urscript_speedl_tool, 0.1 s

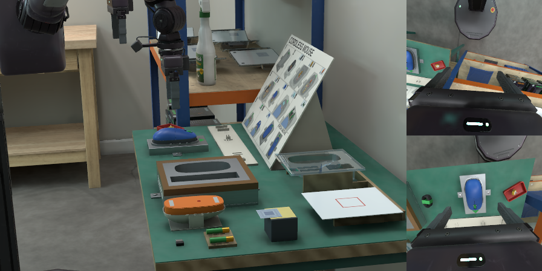R -90 398 1731, 0 100 0, -15 0 99, 110. L -262 276 2059, 0 100 0, -28 0 96, 110. Base. Camera 535, -1 28 96, 100 3 0

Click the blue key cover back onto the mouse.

speedl(in_tool([0.029, 0.001, -0.047, 0.00, 0.00, 0.00]), a=5) # right
rq_move(0) # right
speedl(in_tool([0.000, 0.000, 0.000, 0.00, 0.00, 0.00]), a=5) # left
rq_move(0) # left
set_base([0.000, 0.000, 0.00])
